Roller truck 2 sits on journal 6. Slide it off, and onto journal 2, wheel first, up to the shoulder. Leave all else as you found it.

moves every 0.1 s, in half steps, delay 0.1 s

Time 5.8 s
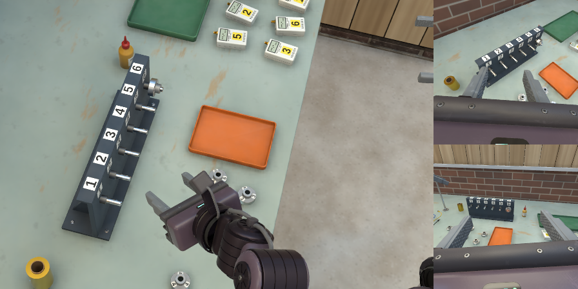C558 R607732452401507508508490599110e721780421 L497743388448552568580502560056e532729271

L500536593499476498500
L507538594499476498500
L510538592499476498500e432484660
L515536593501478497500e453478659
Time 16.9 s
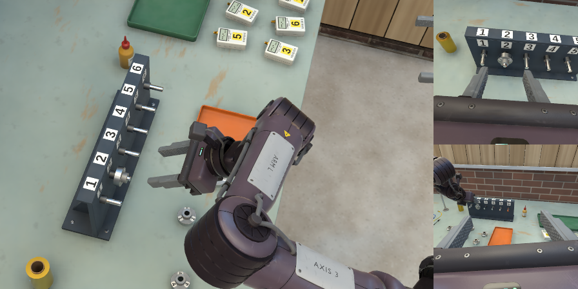C558 R607732452401507508507490599110e721780421 L492772410423560519524500597056e520695338

hold
hold
hold
hold
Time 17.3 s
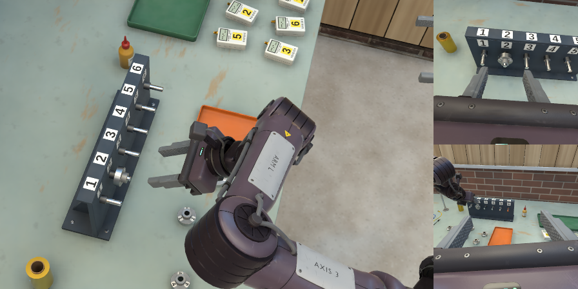C558 R607732452401507508507490599110e721780421 L493772409422560519524500597056e520695338

hold
hold
hold
hold
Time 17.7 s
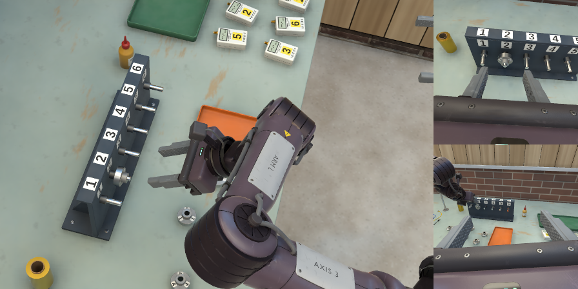C558 R607732452401507508507490599110e721781421 L493772409422560519524500597056e520695338

done
